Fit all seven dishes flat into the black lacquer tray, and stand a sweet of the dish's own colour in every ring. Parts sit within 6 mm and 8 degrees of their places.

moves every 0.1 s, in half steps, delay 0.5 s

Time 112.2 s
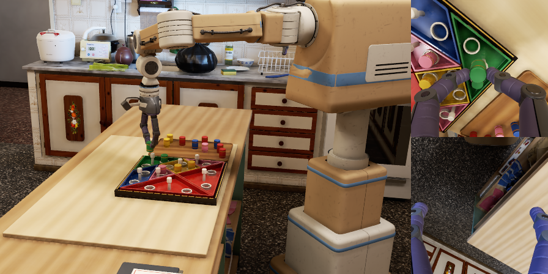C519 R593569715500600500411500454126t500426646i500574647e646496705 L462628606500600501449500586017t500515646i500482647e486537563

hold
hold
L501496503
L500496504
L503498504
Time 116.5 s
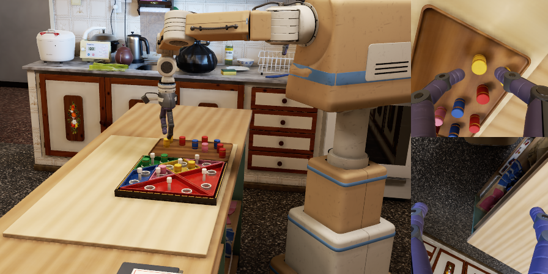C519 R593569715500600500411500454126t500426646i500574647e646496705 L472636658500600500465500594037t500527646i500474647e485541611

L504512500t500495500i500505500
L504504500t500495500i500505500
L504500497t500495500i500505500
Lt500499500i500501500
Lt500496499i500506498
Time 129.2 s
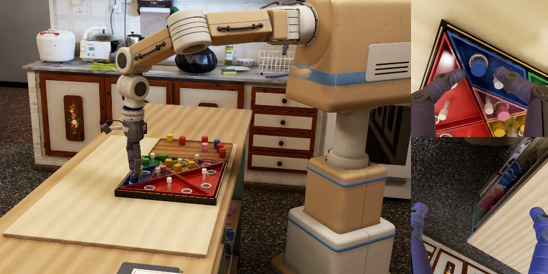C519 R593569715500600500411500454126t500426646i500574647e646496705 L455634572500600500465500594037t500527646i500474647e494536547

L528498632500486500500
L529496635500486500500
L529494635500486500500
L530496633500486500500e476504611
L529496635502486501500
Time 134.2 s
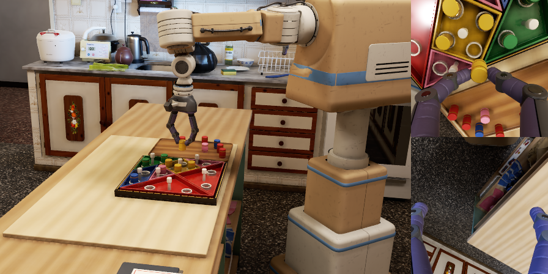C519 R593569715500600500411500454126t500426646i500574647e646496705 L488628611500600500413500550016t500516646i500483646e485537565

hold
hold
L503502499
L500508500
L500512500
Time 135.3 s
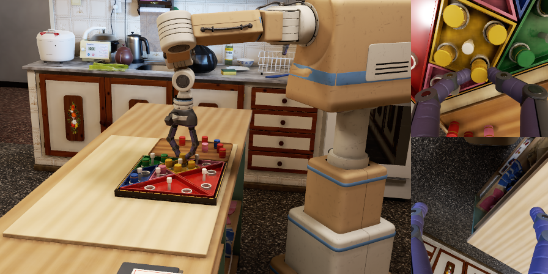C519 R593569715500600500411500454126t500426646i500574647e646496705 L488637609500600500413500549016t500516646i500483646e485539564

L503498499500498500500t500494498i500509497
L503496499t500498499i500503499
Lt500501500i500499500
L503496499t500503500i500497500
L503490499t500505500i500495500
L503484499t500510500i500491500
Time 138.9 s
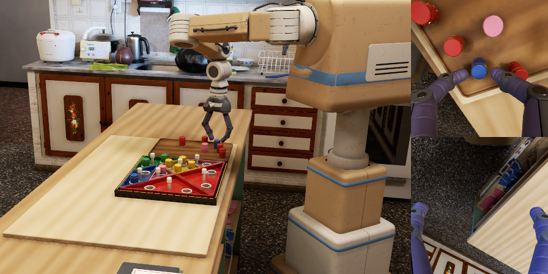C519 R593569715500600500411500454126t500426646i500574647e646496705 L515639657500600500413501549026t500521646i500479646e489543619

Lt500494497i500510496
L503496499t500492497i500513495
L503492499
L503478499
L503464499
L502446496e496468498
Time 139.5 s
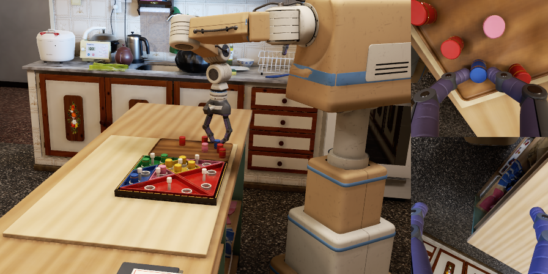C519 R593569715500600500411500454126t500426646i500574647e646496705 L515641657500600500413500549019t500517646i500482647e489545619

L499438493e493452492
L486446479500498500500e489448478
L470468457
L447482432500496500500
L429494407500492500500
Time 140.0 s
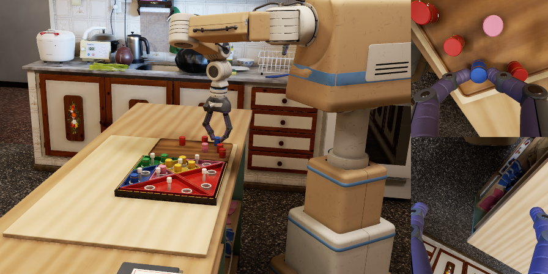C519 R593569715500600500411500454126t500426646i500574647e646496705 L515637657500600500413500549017t500516646i500483646e488543619

L418496394500492500500
L414496388499492502500
L416498389497492501500
L414498388497492501500
L415498390499492502500
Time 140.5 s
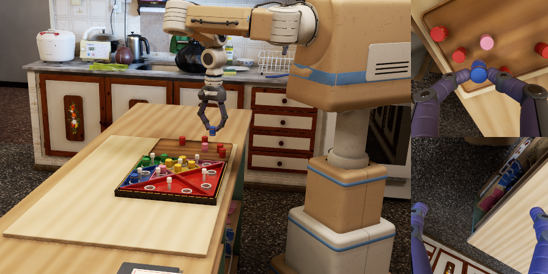C519 R593569715500600500411500454126t500426646i500574647e646496705 L509627649500600500412500548017t500516646i500483646e484534608

L413496390499492502500
L415496390499492502500
L417496391499492502500
L429500407499494502500
L447504429499496502500
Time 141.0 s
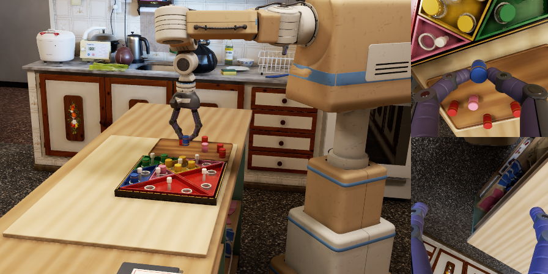C519 R593569715500600500411500454126t500426646i500574647e646496705 L487627621501600500409501541016t500516646i500483646e483536573

L468518458
L487532482499498502500
L498536495
L501528498
L503514499
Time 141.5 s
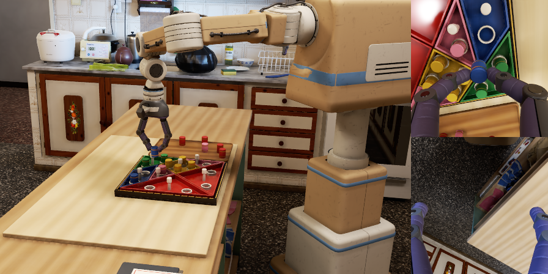C519 R593569715500600500411500454126t500426646i500574647e646496705 L465627594501600501406501535016t500516646i500483646e491538552

hold
L504498500
hold
hold
L502500501501500503500
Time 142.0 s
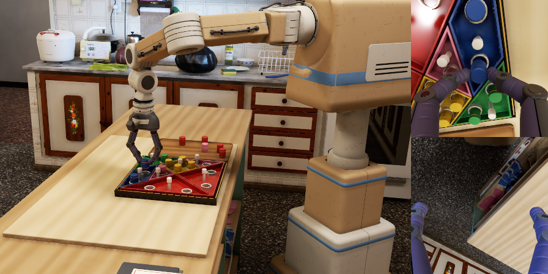C519 R593569715500600500411500454126t500426646i500574647e646496705 L461635588501600500406501533016t500516646i500483646e490538553

L502504501
L503510499
L502512501
L504510500
L504506500
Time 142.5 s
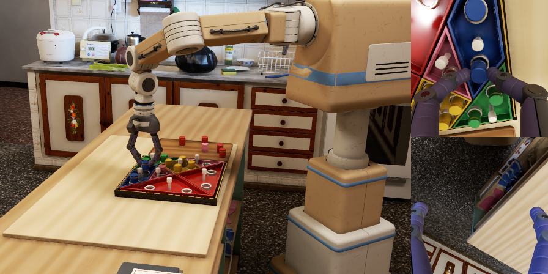C519 R593569715500600500411500454126t500426646i500574647e646496705 L461636588501600500406501533016t500516646i500483646e490538553

hold
hold
hold
Lt500494498i500508498
Lt500498499i500503499
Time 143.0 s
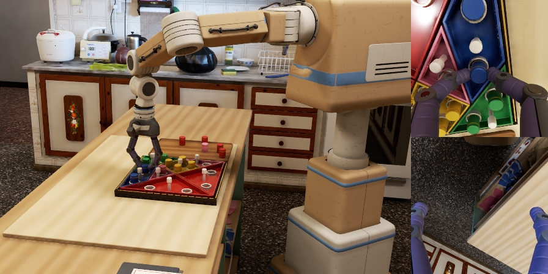C519 R593569715500600500411500454126t500426646i500574647e646496705 L461639589500600500406500533016t500516646i500483646e490538554

L503496499t500501500i500499500
L503494499t500503500i500497500
L503490499t500505500i500495500
L503484499t500510500i500491500
L503474499t500508500i500494500
L504466502
L505464507
L510470519
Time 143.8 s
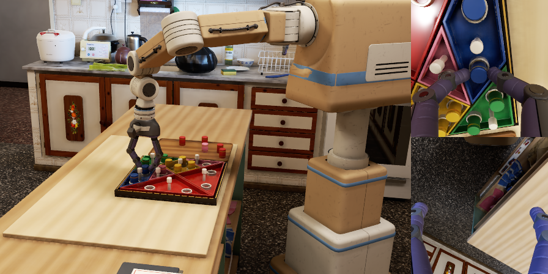C519 R593569715500600500411500454126t500426646i500574647e646496705 L461639589500600500406500533021t500518646i500481646e490538554

L519480550
L528490585
L538496612
Re495500497 L546498628e464492603
L549496636
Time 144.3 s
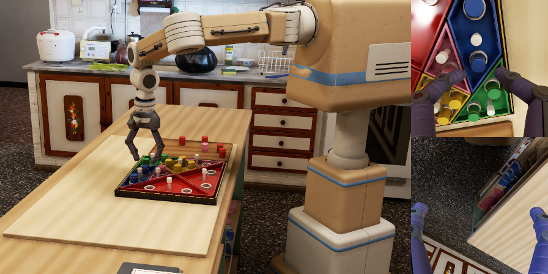C519 R593569715500600500411500454126t500426646i500574647e646496705 L461633590499600500406499533036t500527646i500474646e491538552

L547494639
L550498639
L549496640
L547496635
L545498625
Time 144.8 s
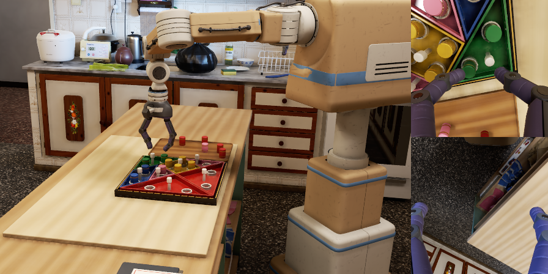C519 R593569715500600500411500454126t500426646i500574647e646496705 L469632616499600500406500533036t500527646i500474646e484537567

L537504598
L526510567
L514516534
L506516510
L502510501
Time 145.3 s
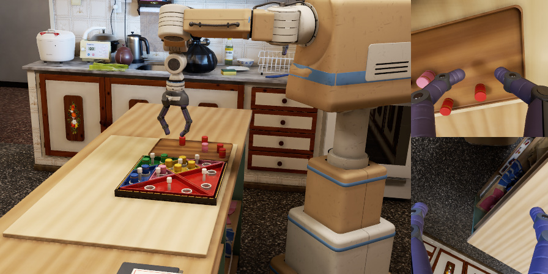C519 R593569715500600500411500454126t500426646i500574647e646496705 L480632651500600500406500533036t500527646i500474646e482536601

L503502499500500500500
hold
hold
L504504497t500496500i500504500
L506514497e504506509
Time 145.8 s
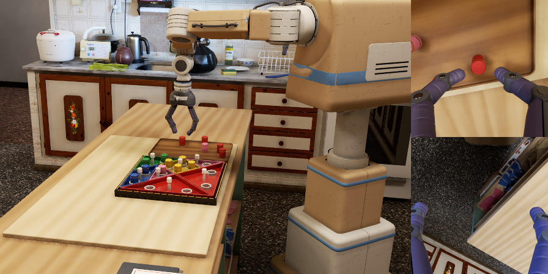C519 R593569715500600500411500454126t500426646i500574647e646496705 L484635664500600500406500533036t500527646i500474646e487539616

L506518497t500496500e505508512
L505516498t500496501i500504501e505508512
L503512499t500496501i500504501
L503506499t500496500i500504500
Lt500494500i500505500
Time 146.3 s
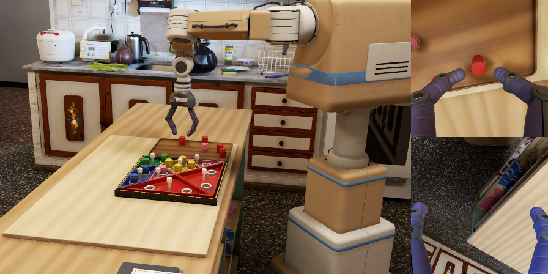C519 R593569715500600500411500454126t500426646i500574647e646496705 L485637664500600500406500533033t500525646i500476646e487540617

Lt500494500i500506500
Lt500497500i500502500
L504496497500498500500t500497498i500505498
L504496497t500494497i500510496
L503492499t500492496i500514494
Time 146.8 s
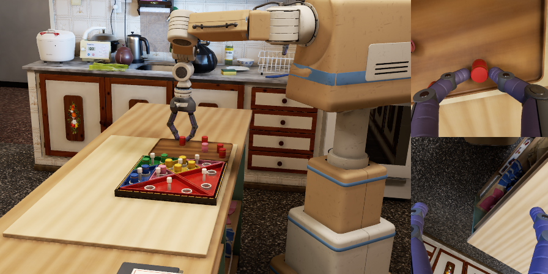C519 R593569715500600500411500454126t500426646i500574647e646496705 L485641664500600500406500533021t500519646i500481647e488542618

L503478499
L503464499t500491497i500514495
L502446496
L501436489
L499446472
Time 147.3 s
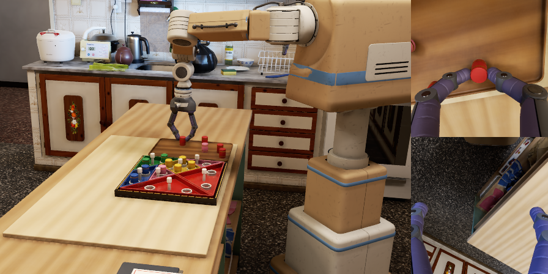C519 R593569715500600500411500454126t500426646i500574647e646496705 L485641663500600500405500532017t500517646i500483647e488542618

L494464447
L487484412
L482492383
L481496364
L481498359
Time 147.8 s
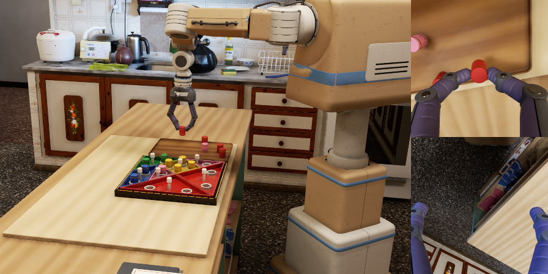C519 R593569715500600500411500454126t500426646i500574647e646496705 L485630662500600500405500532016t500516646i500483646e486536615

L480498357
L477498357
L480496361
L480496361
L480498357
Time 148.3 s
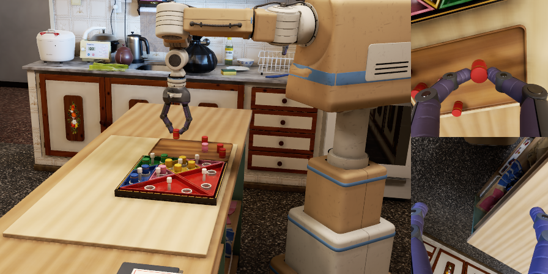C519 R593569715500600500411500454126t500426646i500574647e646496705 L480627636500600500405500532016t500516646i500483646e481535591

L480500357500500500500e559500400
Re496502498 L479498358e559478418
L479496367e551464441
L481498384
L485502411
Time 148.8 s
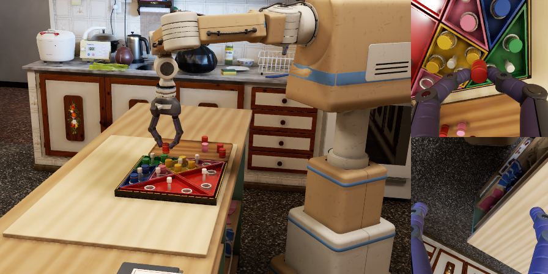C519 R593569715500600500411500454126t500426646i500574647e646496705 L474627600500600500405500533016t500516646i500483646e489538556

L493518444
L498532474499500502500
L502536492
L503528499
L503516499
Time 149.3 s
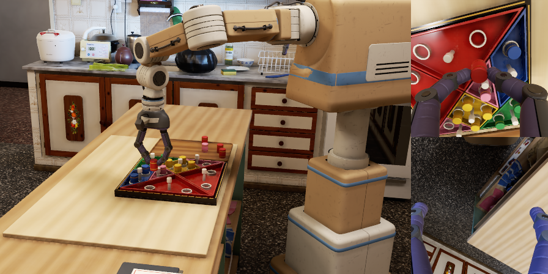C519 R593569715500600500411500454126t500426646i500574647e646496705 L469627567501600501405500533016t500516646i500483646e503533536

hold
hold
hold
hold
L501496503
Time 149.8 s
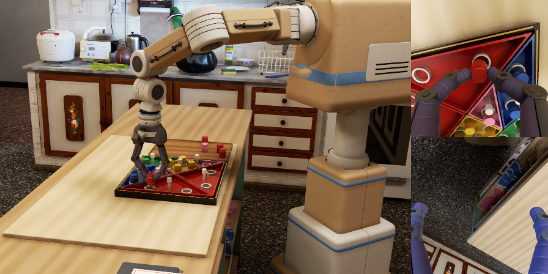C519 R593569715500600500411500454126t500426646i500574647e646496705 L468635562500600500406500533016t500516646i500483646e504533535

L498496504
L498498504
L502500501
L503508499
L503516499
L503516499
L502510501
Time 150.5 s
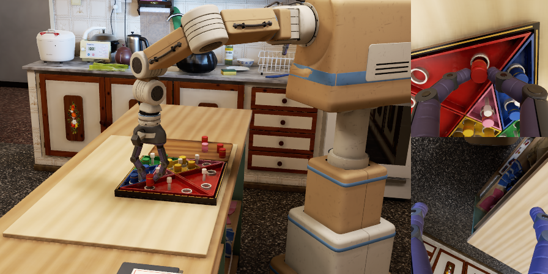C519 R593569715500600500411500454126t500426646i500574647e646496705 L467636562500600500406500533016t500516646i500483646e503534536

L503502499
hold
hold
Lt500493498i500510497
Lt500498499i500503499
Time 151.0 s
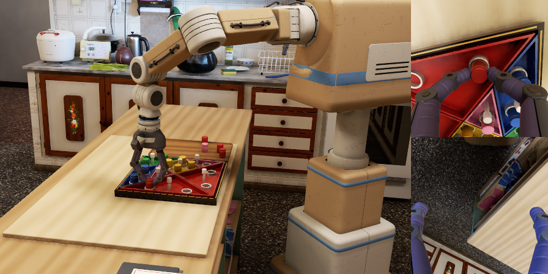C519 R593569715500600500411500454126t500426646i500574647e646496705 L467639562500600500405500533016t500516646i500483646e502534537

L503496499t500501500i500499500
L503494499t500503500i500497500
L503490499t500505500i500495500
L503484499t500510500i500491500
L503476499t500508500i500493500
L504470500t500504500i500496500
L507466504e507500495
L511468513
L524478537
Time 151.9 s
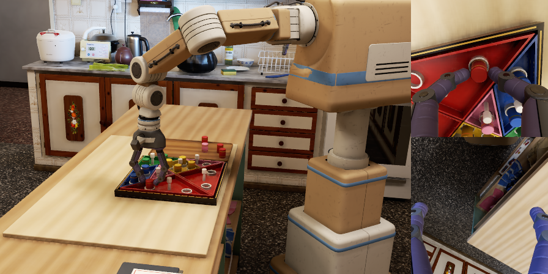C519 R593569715500600500411500454126t500426646i500574647e646496705 L467639562500600500405500533025t500521646i500479647e502534537

L540490561
L556496588
L568498608
L572498614
L573498615
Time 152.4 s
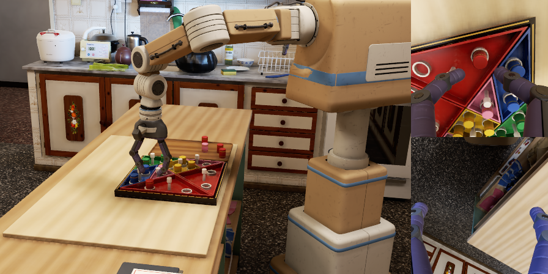C519 R593569715500600500411500454126t500426646i500574647e646496705 L468632564500600500405500533036t500527646i500474647e504533535

L576496618
L573496615
L575498616
L575498616e457518644
L576496618e469512655
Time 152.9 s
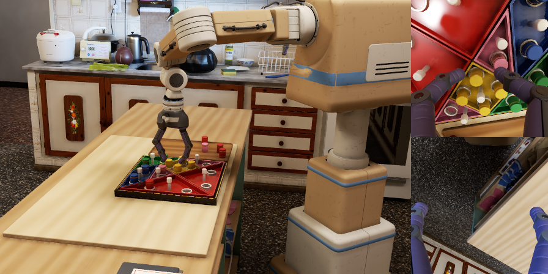C519 R593569715500600500411500454126t500426646i500574647e646496705 L483632589499600500406499533036t500527646i500474647e497535543

L573496615e488506658
L573498610499500497500e503498655
L566498599e519484645
L549504575e521488603
L534510552
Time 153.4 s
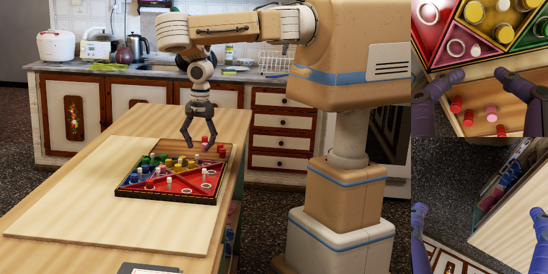C519 R593569715500600500411500454126t500426646i500574647e646496705 L501632619499600500406500533036t500527646i500474647e483540572

L519516524
L509518509
hold
L503502499
hold
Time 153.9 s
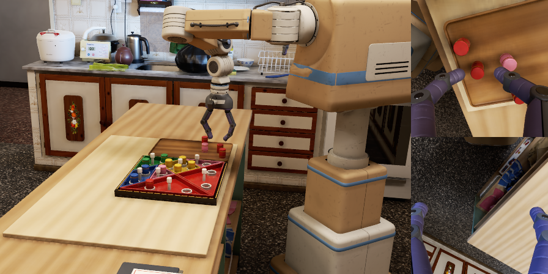C519 R593569715500600500411500454126t500426646i500574647e646496705 L516633644500600499406501533036t500527646i500474647e484538608

hold
L503504499t500495500i500505500
L503514499
L504518497t500495500i500505500
L504516497t500495500i500505500
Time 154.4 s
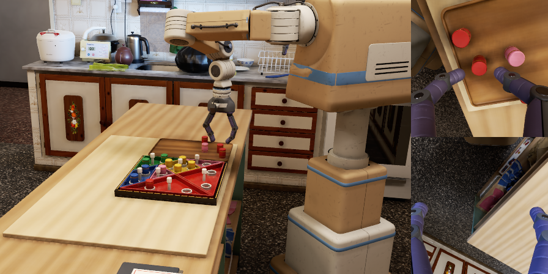C519 R593569715500600500411500454126t500426646i500574647e646496705 L518636646501600499406501533036t500527646i500474647e486541613

L503510499t500495500i500505500
L503506499t500495500i500505500
Lt500495500i500505500
Lt500498499i500503499
Lt500495498i500507497
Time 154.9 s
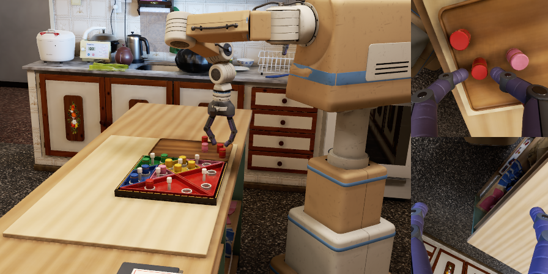C519 R593569715500600500411500454126t500426646i500574647e646496705 L518639646501600499406501533026t500521646i500479647e486542613

Lt500492496i500512495
L503494499t500491496i500513495
L503490499
L503478499i500513495
L503464499t500492497
L502446496
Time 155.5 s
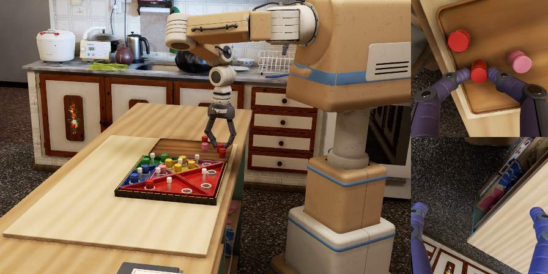C519 R593569715500600500411500454126t500426646i500574647e646496705 L518641646501600499406501533018t500517646i500482647e486544613

L500438491
L495448470e491464475
L487468446500498500500e485468451
L477484409500494500500e479484410
L468492380500492500500e481498371
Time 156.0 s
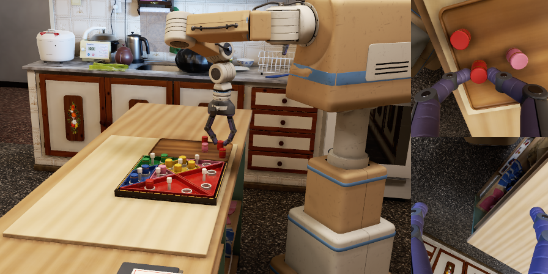C519 R593569715500600500411500454126t500426646i500574647e646496705 L518637646501600500406501533016t500516645i500483646e486542612

L464498366499492502500
L465498364499494502500
L464498362499492502500
L464498357498492499500
L464498357498492499500e597504323
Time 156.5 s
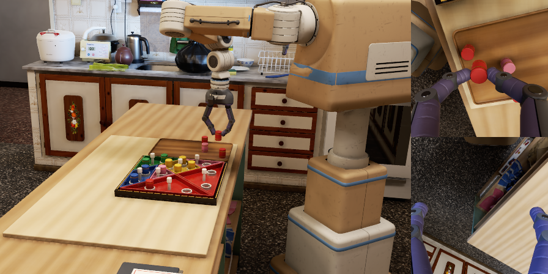C519 R593569715500600500411500454126t500426646i500574647e646495705 L515627635501600500405500531016t500516645i500483646e482534600

Re496502498 L464498357498492499500e610470354
L460496360498492504500e606448391
L460496364498492504500e603460414
L465498380499494502500e589480438
L476504404499494502500
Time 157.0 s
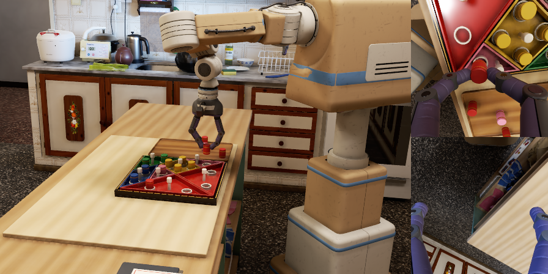C519 R593569715500600500411500454126t500426646i500574647e646496705 L505627601501600501403500525016t500516645i500483646e490539554

L486518441
L495532470
L500538491
L501530498
L502516501
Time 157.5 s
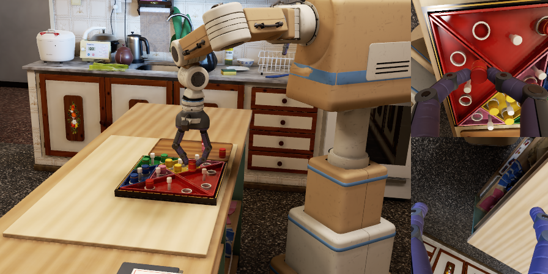C519 R593569715500600500411500454126t500426646i500574647e646496705 L495627566501600500402501518016t500516645i500483646e517531525

hold
hold
hold
L502502501501500498500
L502508501
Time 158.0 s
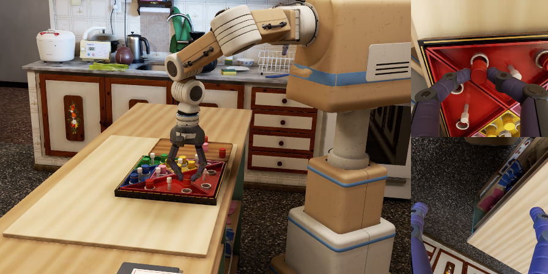C519 R593569715500600500411500454126t500426646i500574647e646496705 L493635558500600500401500517016t500516645i500483646e520533524

L500512500501500498500
L503512499
L503510499
L503508499
hold
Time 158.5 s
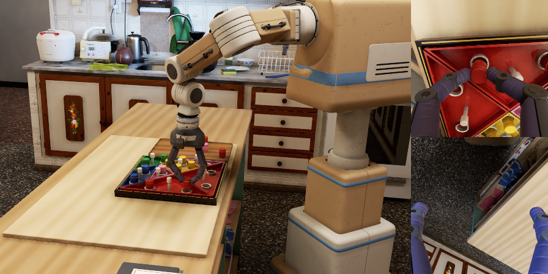C519 R593569715500600500411500454126t500426646i500574647e646496705 L493636558501600500401501517016t500516645i500483646e519534524

hold
hold
hold
hold
Lt500496499i500507498
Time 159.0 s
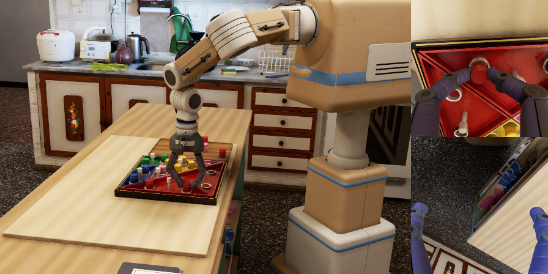C519 R593569715500600500411500454126t500426646i500574647e646496705 L493639558502600500401501517016t500516645i500483646e518535525

Lt500500499i500501500
L503496499t500502500i500498500
Lt500504500i500496500
L503490499t500509500i500491500
L503484499t500509500
L503474499t500506500i500495500e506496497
L504468500
L504466509500498500500
L506470519498496499500
L508480549497490501500
